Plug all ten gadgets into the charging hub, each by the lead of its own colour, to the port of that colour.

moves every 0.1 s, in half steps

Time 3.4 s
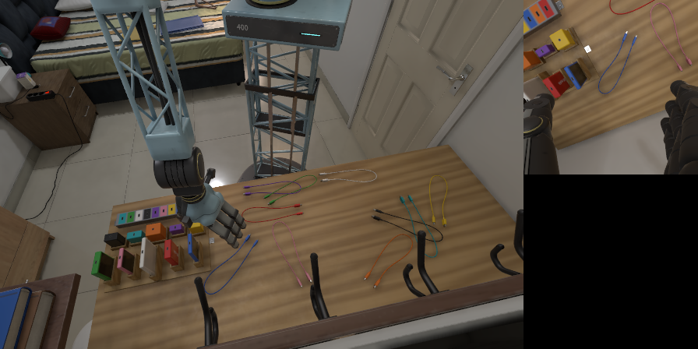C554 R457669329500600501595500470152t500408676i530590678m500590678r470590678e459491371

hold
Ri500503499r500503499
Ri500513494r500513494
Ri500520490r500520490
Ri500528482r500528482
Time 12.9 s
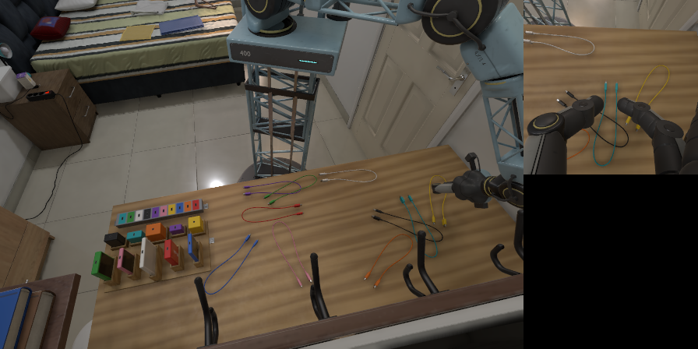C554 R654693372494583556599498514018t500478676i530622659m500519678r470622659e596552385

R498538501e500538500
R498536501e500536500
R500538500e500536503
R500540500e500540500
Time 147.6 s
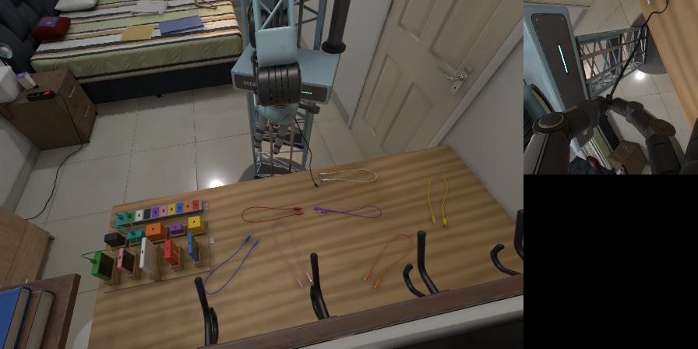C554 R509629405509576564463562431001t500485675i530625657m500510677r470626655e500480426

R395542492491532479500
R400540494488534481500
R407538494487536483500
R411540493484536482500e430520488
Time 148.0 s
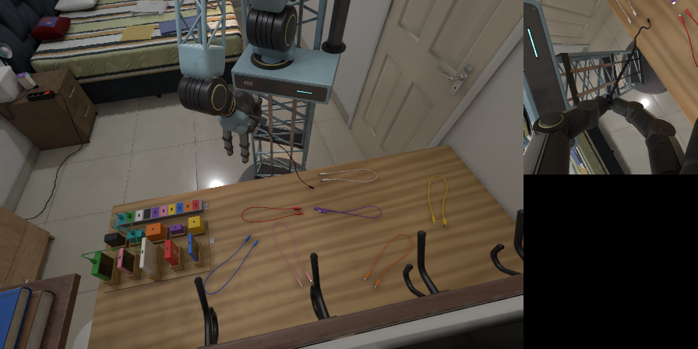C554 R489638403538577551455564437001t500485675i530625657m500510677r470626655e484484422

R413540492482536483500
R414538493481536485500
R414540493479538486500
R412542495477540487500
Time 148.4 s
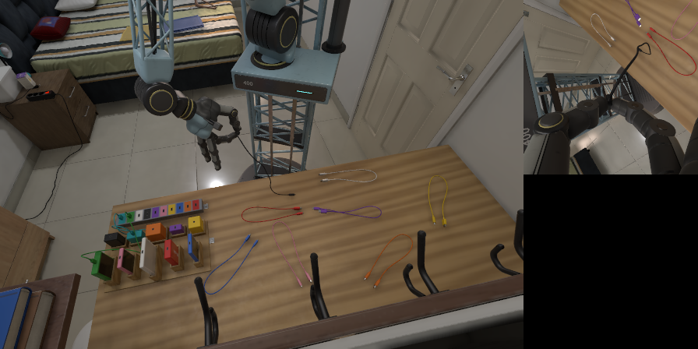C554 R470647401558577526446561443001t500485675i530625657m500510677r470626655e466489421

R414542493477540490500
R415542495475540491500
R414546493474540495500
R411548493473540498500
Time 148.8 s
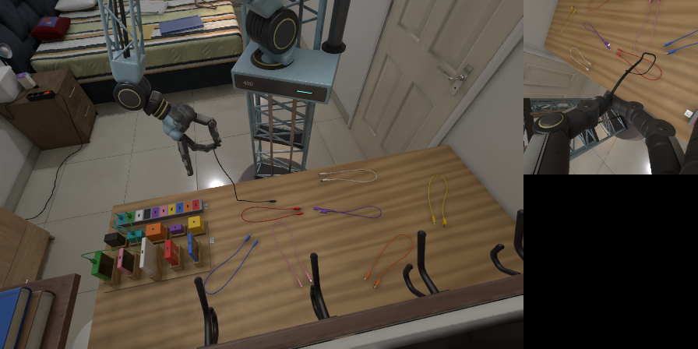C554 R452657398566575494433555450001t500485675i530625657m500510677r470626655e446497426

R410550491473540501500
R406552489472540504500
R405556488472540506500
R405558488475538510500
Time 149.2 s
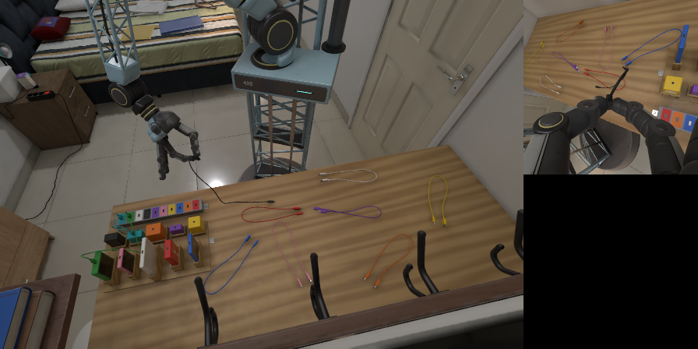C554 R431669395558572461419544462001t500485675i530625657m500510677r470626655e426508437

R405560488477536513500
R405560485478536514500
R404562483479534516500
R403566482481532515500
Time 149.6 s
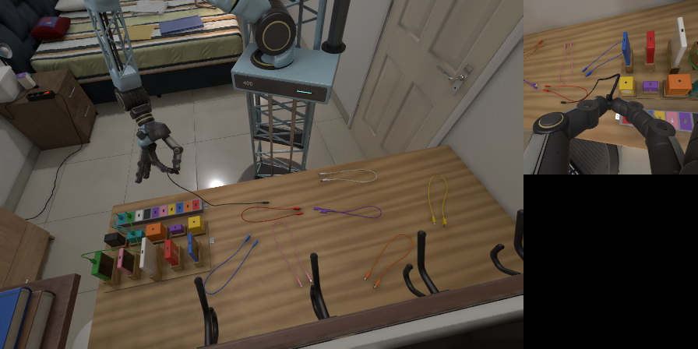C554 R409683392539568438408531477001t500485675i530625657m500510677r470626655e409521450

R401566480487528515500
R400568479491522517500
R400568476495518519500
R401568473497516520500
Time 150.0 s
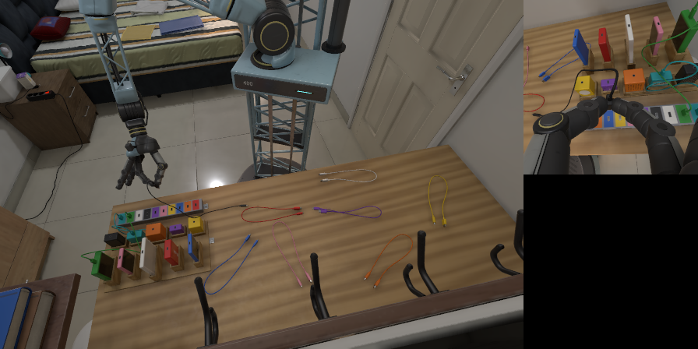C554 R387698388521568430402519490001t500485675i530625657m500510677r470626655e397538458

R400568472499514518500
R402568467498510517500
R417568468497508515500e469578496
R440568471493506511500e472582499
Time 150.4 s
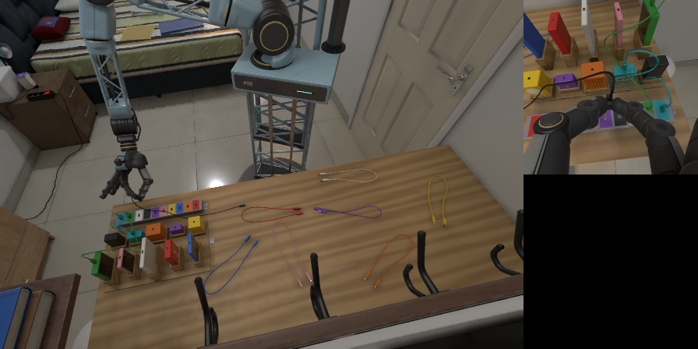C554 R367714382509568427400509496001t500485675i530625657m500510677r470626655e390554458

R466560479495506506500
R483546485495504504500
R495526491
R501510494498502501500
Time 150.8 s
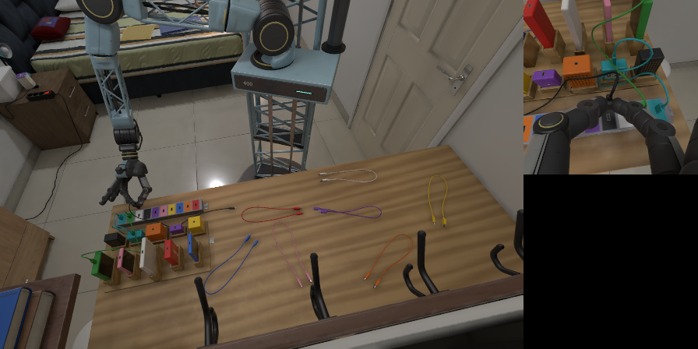C554 R363723380506566425400507498001t500485675i530625657m500510677r470626655e386567459

hold
hold
hold
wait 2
R503500498
